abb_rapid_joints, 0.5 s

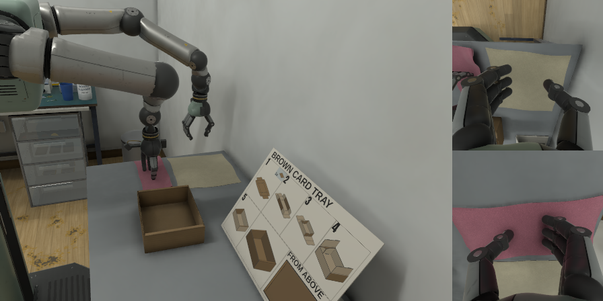R joints 78 2 -113 87 -65 -10 86, 435 41 19, 0 2 -100, 3 100 2, 48, tips 0 -33 145, 23 32 147, 0 32 147, -23 32 147. L joints 95 8 -125 59 -63 22 -40, 648 116 125, -2 0 -100, 100 -8 -2, 54, tips 0 37 145, 23 -35 146, 0 -35 147, -23 -35 146. Torso joints 795. Base. Camera 228 -1029 670, 39 80 -45, 91 -40 8
T_ROB_R: MoveAbsJ [78.5,2.4,-112.8,86.7,-64.9,-10.3,86.2], vmax, fine, tool0;
T_ROB_R: g_MoveTo 48.1;
T_ROB_R: Set_thumb [0.0,-33.4,145.0];
T_ROB_R: Set_index [23.0,32.2,146.8];
T_ROB_R: Set_middle [0.0,32.4,146.5];
T_ROB_R: Set_ring [-23.0,32.4,146.6];
T_ROB_L: MoveAbsJ [95.2,7.5,-125.0,58.6,-62.8,22.1,-39.9], vmax, fine, tool0;
T_ROB_L: g_MoveTo 54.0;
T_ROB_L: Set_thumb [0.0,36.8,144.8];
T_ROB_L: Set_index [23.0,-35.0,146.3];
T_ROB_L: Set_middle [0.0,-34.9,146.6];
T_ROB_L: Set_ring [-23.0,-34.9,146.4];
Set_torso [794.7];
Set_base [0.0,0.0,0.0];

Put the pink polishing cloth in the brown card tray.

T_ROB_R: MoveAbsJ [78.0,2.1,-113.0,85.9,-64.5,-10.4,85.7], vmax, fine, tool0;
T_ROB_R: g_MoveTo 38.8;
T_ROB_R: Set_thumb [0.0,-28.4,144.9];
T_ROB_R: Set_index [23.0,27.0,146.7];
T_ROB_R: Set_middle [0.0,27.4,146.5];
T_ROB_R: Set_ring [-23.0,27.4,146.6];
T_ROB_L: MoveAbsJ [95.1,7.4,-125.1,58.3,-62.8,22.3,-40.0], vmax, fine, tool0;
T_ROB_L: g_MoveTo 54.8;
T_ROB_L: Set_thumb [0.0,36.7,144.8];
T_ROB_L: Set_index [23.0,-35.3,146.3];
T_ROB_L: Set_middle [0.0,-35.3,146.6];
T_ROB_L: Set_ring [-23.0,-35.2,146.4];
